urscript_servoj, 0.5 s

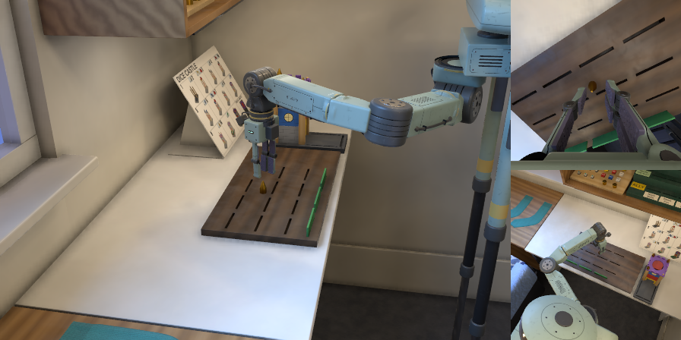R joints -66 97 85 98 82 94 -2, 724 154 88, 0 0 -100, -49 -87 0, 32. Torso joints 617. Base. Camera 410 1566 770, 21 -88 -43, -98 -22 -3
servoj([-1.1596, 1.6910, 1.4779, 1.7036, 1.4385, 1.6449, -0.0424])
rq_move(188)
set_torso([0.617])
set_base([0.000, 0.000, 0.0000])

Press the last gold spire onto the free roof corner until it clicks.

servoj([-1.1736, 1.6820, 1.4857, 1.6987, 1.4486, 1.6390, 0.0043])
set_base([0.000, 0.000, -0.0001])
